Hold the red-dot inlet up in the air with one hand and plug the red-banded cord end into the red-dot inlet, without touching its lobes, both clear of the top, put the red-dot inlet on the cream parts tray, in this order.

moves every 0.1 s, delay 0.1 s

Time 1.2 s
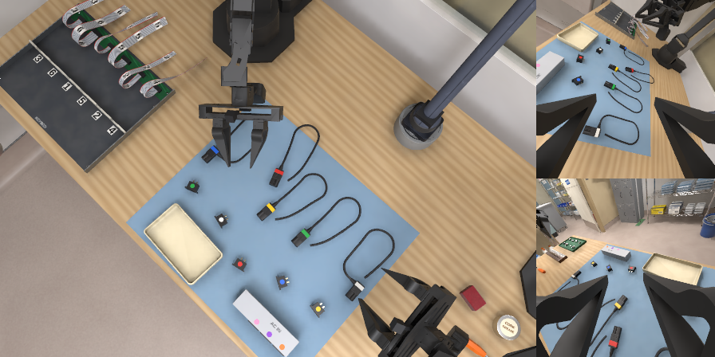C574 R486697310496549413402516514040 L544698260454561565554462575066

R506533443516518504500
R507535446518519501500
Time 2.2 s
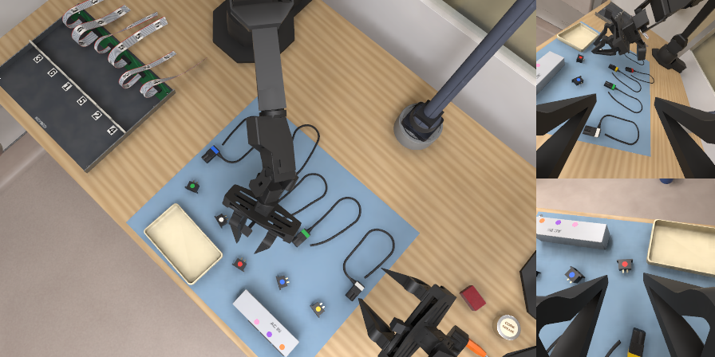C574 R488726278472584453414500551040 L544698260454561565554462575066

R498505491
hold
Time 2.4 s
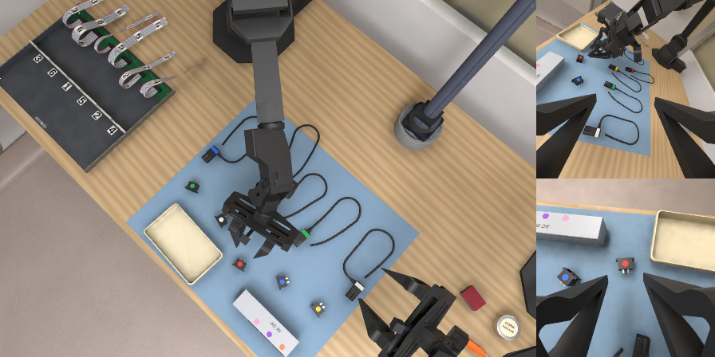C574 R488730276473586458415499553040 L544698260454561565554462575066

hold
R497499492497500500500
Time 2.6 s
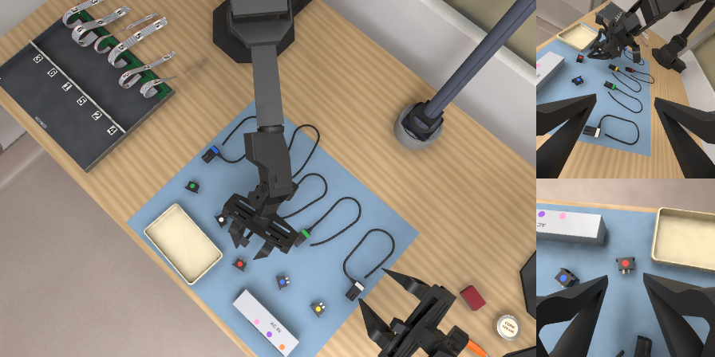C574 R488730276473587458415499553040 L544698260454561565554462575066

R494504488497499500500
R493508486
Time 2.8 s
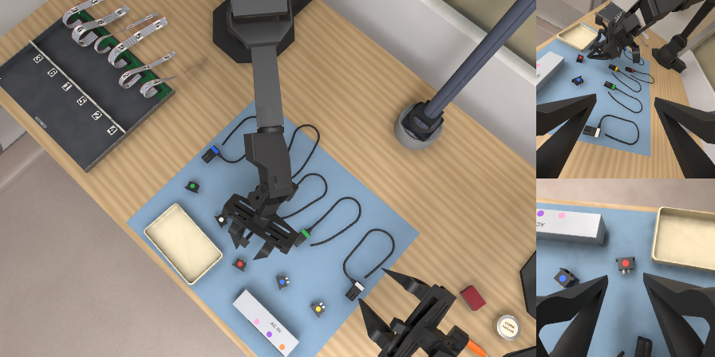C574 R488731276473587458415499553040 L544698260454561565554462575066

R493507486497498501500
R495502489
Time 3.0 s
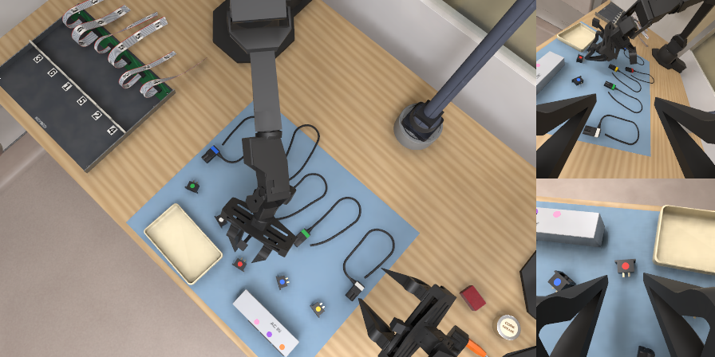C574 R487734274473587458415500553040 L544698260454561565554462575066

hold
hold
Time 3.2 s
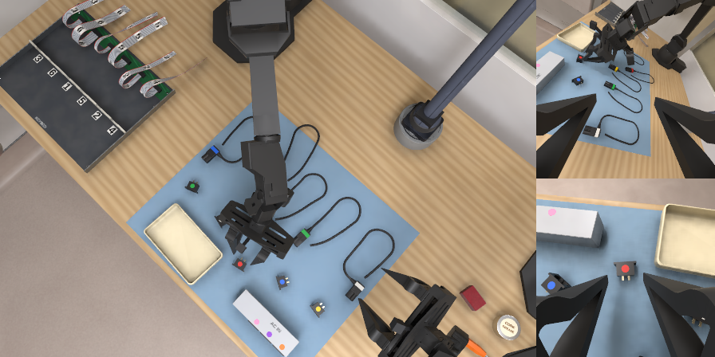C574 R486736273473587458415499552040 L544698260454561565554462575066

R499493494497500500500
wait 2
R499496494
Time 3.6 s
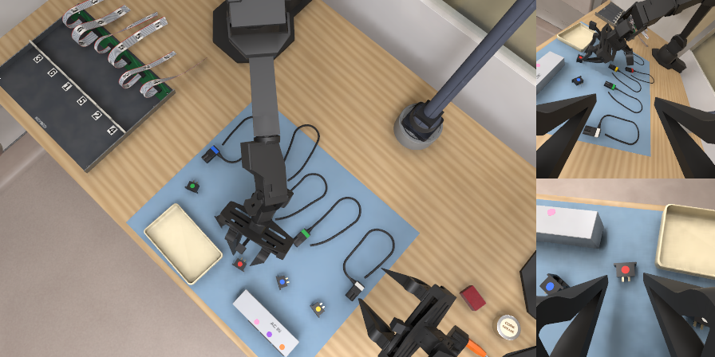C574 R486736273473586457415499552040 L544698260454561565554462575066

R498500493498501499500
R497503492
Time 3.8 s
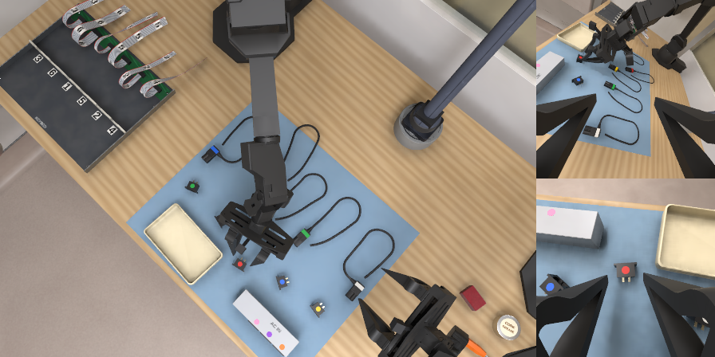C574 R486736273473586457415500552040 L544698260454561565554462575066

R496503491498501499494
R496502491
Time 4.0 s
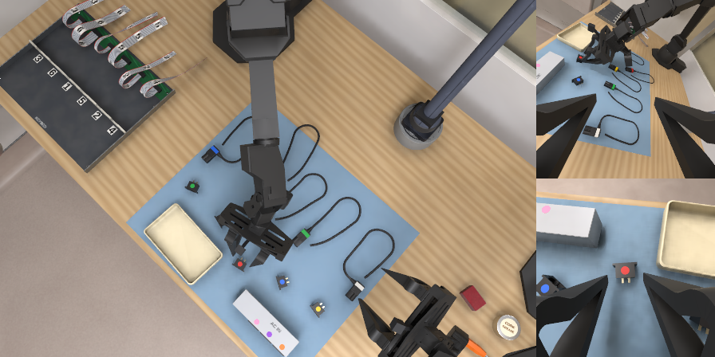C574 R486738273473587458415500553040 L544698260454561565554462575066

R497500491
hold
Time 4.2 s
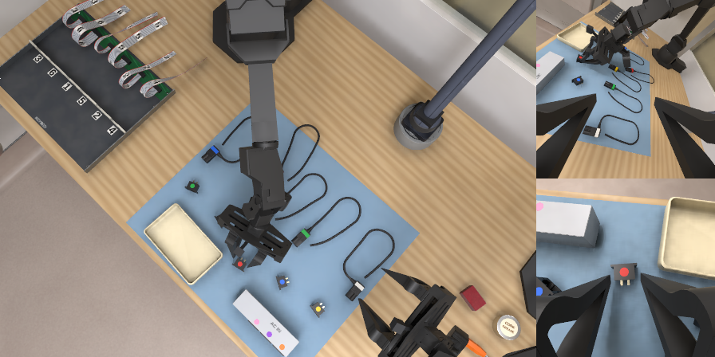C574 R485739272473587458415500553034 L544698260454561565554462575066

R499494493497500500466
hold
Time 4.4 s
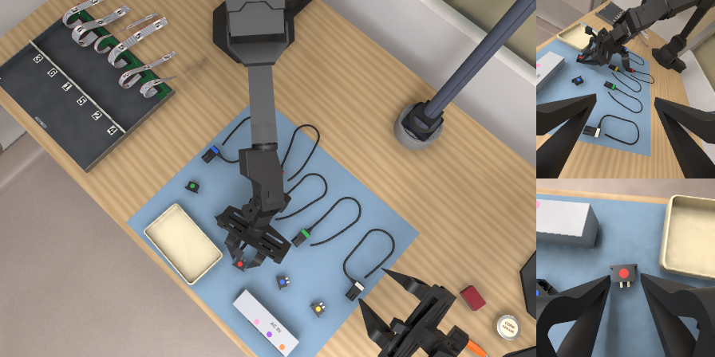C574 R485740272473587458415500553030 L544698260454561565554462575066

hold
hold
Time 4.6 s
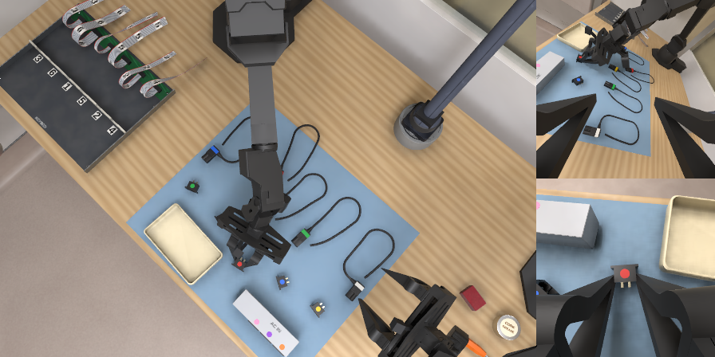C574 R485740272473587457415500553023 L544698260454561565554462575066

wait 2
R501484495496503499500
R502475495495507499500
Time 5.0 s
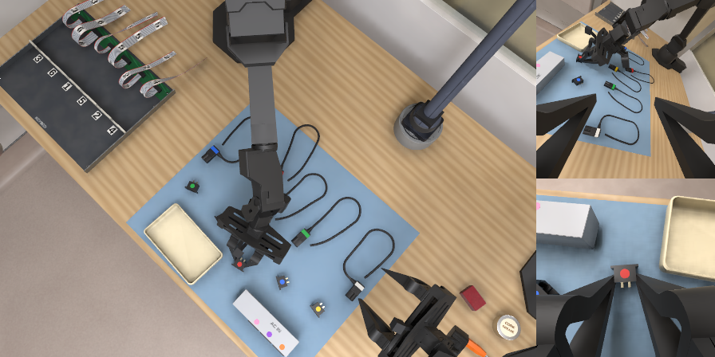C574 R485740272473586457415500553022 L544698260454561565554462575066

R506467494495512498500
R511460493494516498500
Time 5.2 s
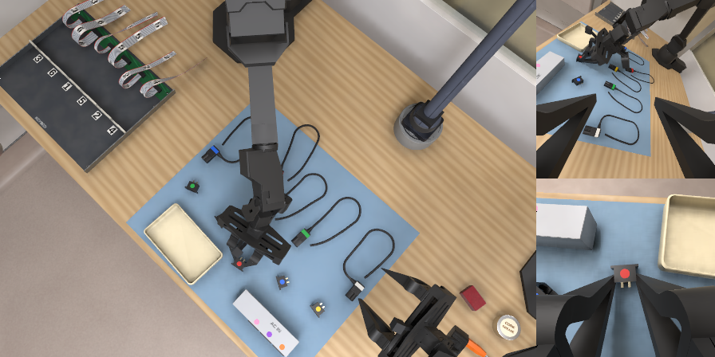C574 R485740272472587458418501557022 L544698260454561565554462575066

R520462492494519499500
R526470492495521499500
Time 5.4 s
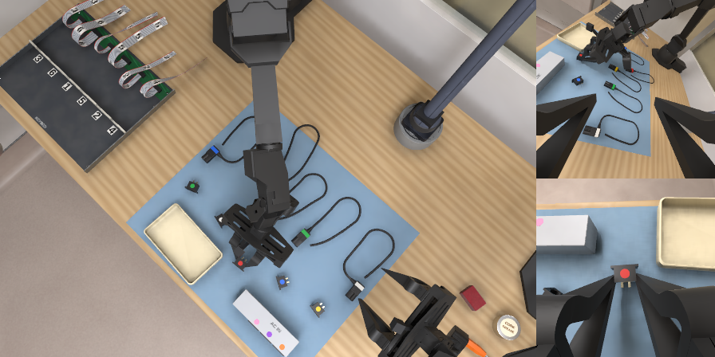C574 R486736272469587460423502564022 L544698260454561565554462575066

R527485493497521500500
R523502495500519501500
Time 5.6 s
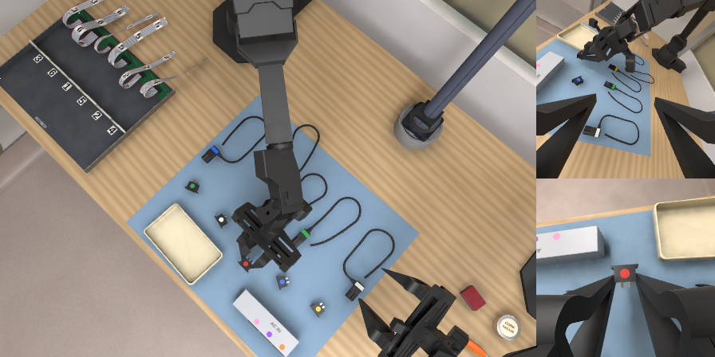C574 R490732271465586462432505573022 L544698260454561565554462575066

R517510496501516502500
R512512496501512502500
